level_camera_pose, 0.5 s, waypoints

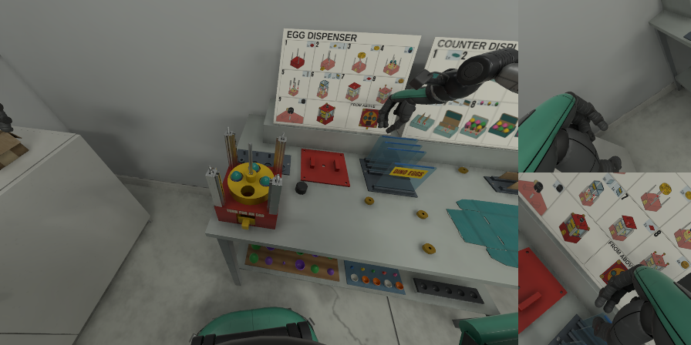R 383 316 465, -1 100 -2, -14 2 99, 12, tips 15 35 122, 23 62 124, 6 62 124, -10 40 65, -21 39 59. L -479 208 269, 0 100 0, -15 0 -99, 24, tips 15 -20 124, 15 -74 125, 6 -44 74, -10 -40 66, -22 -39 60. Base. Head -6 41. Camera 1295, 1 75 66, 100 -1 0
R596579366499600498486502599012t500500500i500500500m500500500r500500500l500500500 L380552317500600500485500401024t500500500i500500500m500500500r500500500l500500500 B500500500 E500500

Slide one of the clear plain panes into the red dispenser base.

R615586371499600499516501599017t500496502i500502501m500501501r500500501l500500501 Lm500500499r500500499 E501500
